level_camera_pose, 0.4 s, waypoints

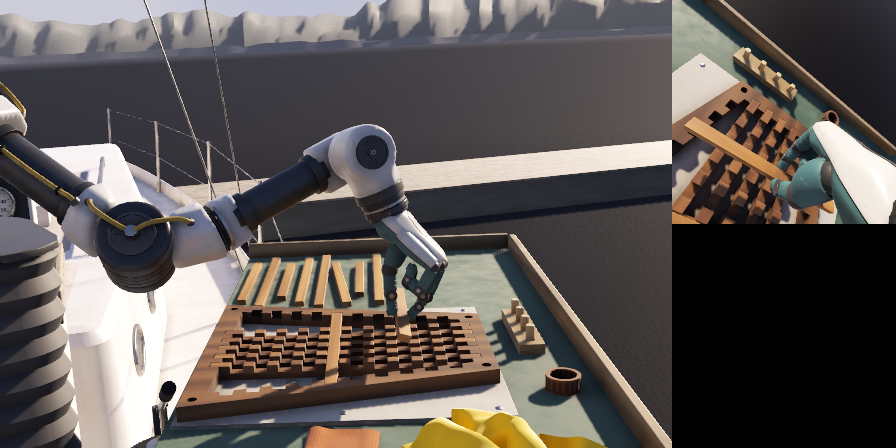R 75 367 1121, -27 96 1, 96 28 -6, 4, tips 15 33 125, 16 59 126, 7 45 64, -10 42 57, -22 41 52. Base. Camera 448, -1 21 98, 100 5 0
R519592530473596501596528494004t500500500i500500500m500500500r500500500l500500500 B500500500

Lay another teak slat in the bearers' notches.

R518598530473596501596527494000t501511497i501491497l501499501
